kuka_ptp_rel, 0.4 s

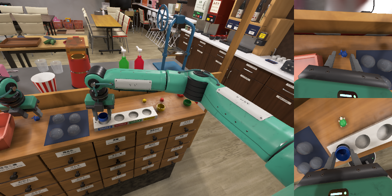R joints 89 7 -90 71 -92 89 -95, 655 51 48, 1 -1 -100, -36 -93 0, 47. L joints 93 41 -100 68 -89 64 -167, 793 330 39, 32 -9 -94, -27 -96 0, 47. Torso joints 647. Camera 183 110 525, 68 -40 -61, -45 -89 9

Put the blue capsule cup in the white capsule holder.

R: PTP_REL {A1 -0.67, A2 -0.10, A3 -0.63, A4 -0.03, A5 -0.76, A6 -0.87, A7 -0.34}
R: GRIP(57.7)
L: PTP_REL {A1 -1.14, A2 -0.25, A3 -0.37, A4 -0.62, A5 -0.20, A6 -1.26, A7 0.09}
L: GRIP(27.9)
